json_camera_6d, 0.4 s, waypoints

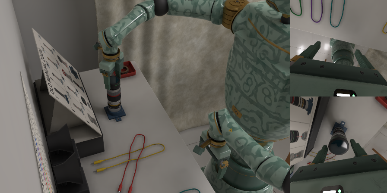R -134 -66 1371, -2 73 68, 46 -60 66, 73. L 231 233 1162, -2 73 68, -40 -63 67, 110. Base. Camera 1874, 2 -73 -68
{"right": {"position": [-0.134, -0.066, 1.371], "rotation": [-0.890, -0.321, 0.325, 0.456, -0.599, 0.658], "gripper": 0.073}, "left": {"position": [0.231, 0.233, 1.162], "rotation": [-0.917, 0.258, -0.305, -0.399, -0.630, 0.667], "gripper": 0.110}, "base": [0.000, 0.000, 0.000]}

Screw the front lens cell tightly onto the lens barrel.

{"right": {"position": [-0.134, -0.066, 1.371], "rotation": [-0.912, 0.265, -0.312, -0.409, -0.629, 0.661], "gripper": 0.073}, "left": {"position": [0.231, 0.233, 1.162], "rotation": [-0.917, 0.257, -0.305, -0.398, -0.630, 0.667], "gripper": 0.110}, "base": [0.000, 0.000, 0.000]}
